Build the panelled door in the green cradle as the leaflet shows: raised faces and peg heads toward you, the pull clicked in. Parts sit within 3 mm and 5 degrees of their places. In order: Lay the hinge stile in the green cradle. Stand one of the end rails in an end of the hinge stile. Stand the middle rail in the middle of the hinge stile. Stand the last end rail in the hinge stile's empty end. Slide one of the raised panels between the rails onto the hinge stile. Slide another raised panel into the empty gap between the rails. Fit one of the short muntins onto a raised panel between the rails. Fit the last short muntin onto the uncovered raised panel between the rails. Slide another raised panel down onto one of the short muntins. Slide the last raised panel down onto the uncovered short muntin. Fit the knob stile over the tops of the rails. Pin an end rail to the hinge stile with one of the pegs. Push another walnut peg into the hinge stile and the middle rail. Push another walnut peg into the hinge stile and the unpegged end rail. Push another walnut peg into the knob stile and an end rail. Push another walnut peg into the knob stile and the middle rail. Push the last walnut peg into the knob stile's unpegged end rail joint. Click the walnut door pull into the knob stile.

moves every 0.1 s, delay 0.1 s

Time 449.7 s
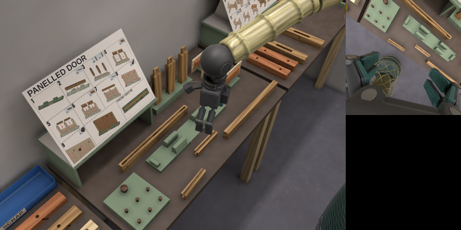C549 R528716431500600500536500593112e631634489

hold
B500500494
B500500480
B500500462
R502499501 B500500448
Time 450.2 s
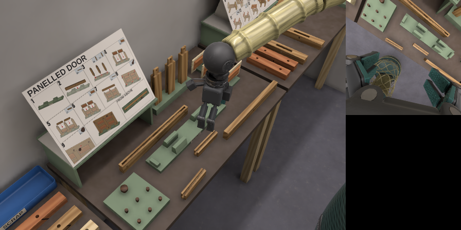C549 R532716436500600500539500592112e635633489

R502499501 B500500441
R501500500 B500500441
B500500449
B500500463
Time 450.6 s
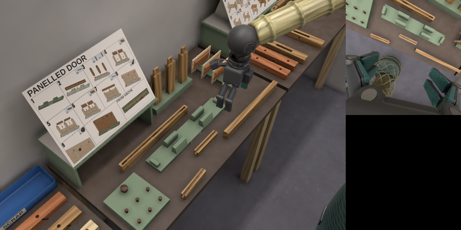C549 R553716457500600500556500583112e666634490

B500500482
R498500499
R497500498
hold
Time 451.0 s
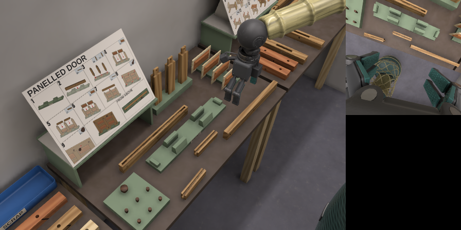C549 R556716460500600500559500581112e670634490

hold
hold
hold
R490501501501494500460
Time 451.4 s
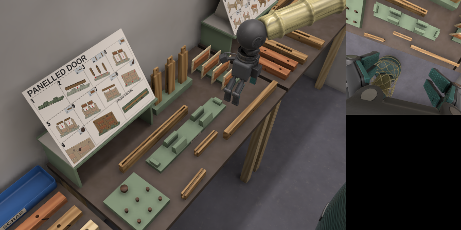C549 R556716460500600500559500581112e670633490

R480504503501488500460
R467517505501481500460
R457529506502475500460e455517510
R453535507502472501471e450522511
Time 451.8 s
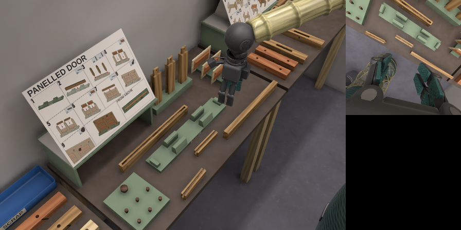C549 R543722462500600502534498594055e656637492

R452536508502471501500e451523509
R452536507503471501500e452524507
R452536507503471501500e453526505
R452536507503471502500e455528504
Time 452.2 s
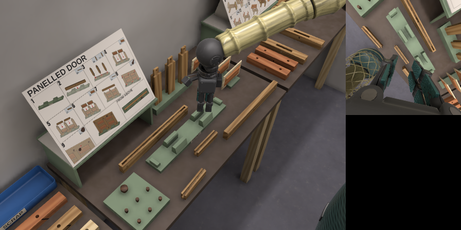C549 R524736465499600504497496600038e639645494

R452536507502471502500e457529502
R452536507502471502500e458531501
R452536508503471501500e459533500
R452537508503471501500
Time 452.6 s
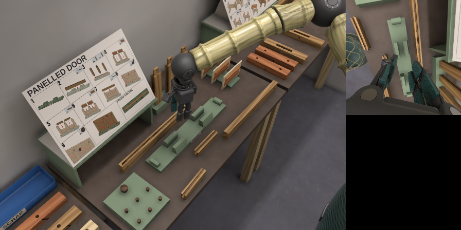C549 R503752468496600506455493589038e620658495

R455538507503473502500
R463542506502478502500e469534498
R473544505501485502500e475533500
R485537504501492501500e484524500
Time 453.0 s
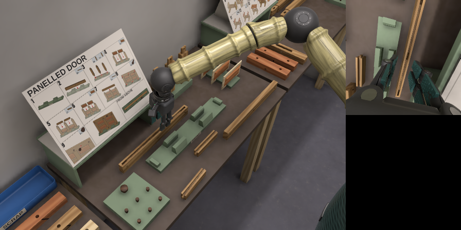C549 R485772471493600506425491566038e600676494

R494525503501497501500
R498513501
R499505500
hold
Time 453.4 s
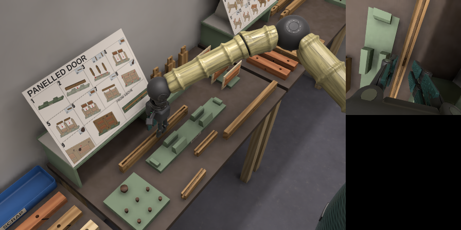C549 R483779472493600507423490564038e598680494

hold
hold
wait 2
R499509500
R499517500
